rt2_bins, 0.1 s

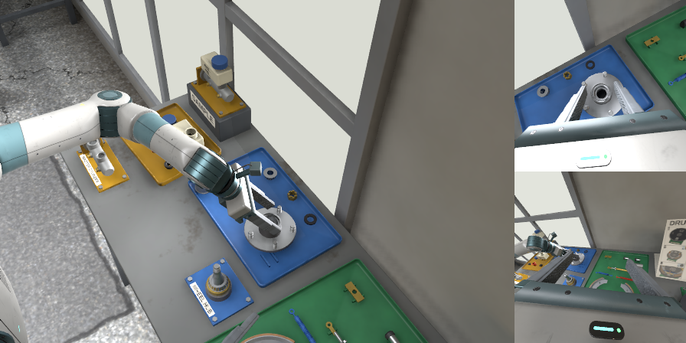R 485 -371 351, 79 44 -43, 30 -89 -35, 128. L 705 11 87, 54 -19 -82, -34 -94 0, 66. Camera 301 -598 1130, 33 55 -77, 87 -50 1

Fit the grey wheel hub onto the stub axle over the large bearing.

0 128 128 128 128 128 128 0 128 128 125 128 128 128 124
